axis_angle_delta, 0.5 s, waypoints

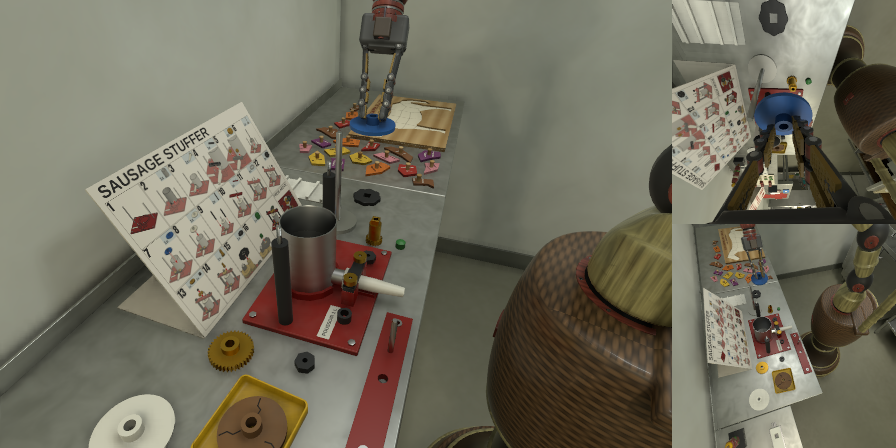R 562 -83 285, -17 46 -87, -94 -35 0, 26. Camera 185 618 560, 45 -68 -58, -83 -56 2

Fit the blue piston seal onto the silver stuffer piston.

position: 5.7 4.1 0.9; rotation: 0.06 0.02 -1.00 3.9; gripper: 1.6
